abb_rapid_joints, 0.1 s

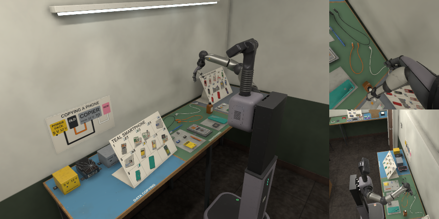R joints 124 46 74 70 104 92 -163, 541 -246 338, -37 -4 -93, 92 9 -38, 81, tips 12 -10 103, 17 87 105, 3 89 105, -10 89 102. Torso joints 813. Base. Camera -436 1175 917, 63 -64 -44, -73 -68 -5
MoveAbsJ [123.7,46.4,74.4,70.2,103.8,92.2,-162.9], vmax, fine, tool0;
g_MoveTo 80.6;
Set_thumb [12.3,-10.1,103.3];
Set_index [17.3,86.8,105.0];
Set_middle [3.3,89.4,105.2];
Set_ring [-10.1,89.4,102.3];
Set_torso [813.2];
Set_base [0.0,0.0,0.0];

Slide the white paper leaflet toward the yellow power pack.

MoveAbsJ [123.7,46.3,74.4,70.3,103.8,92.2,-162.7], vmax, fine, tool0;
Set_thumb [12.3,-10.4,103.5];
Set_index [17.7,88.4,104.5];
Set_middle [3.3,89.6,105.1];
Set_ring [-10.2,89.2,102.1];
Set_base [-0.8,39.0,0.1];
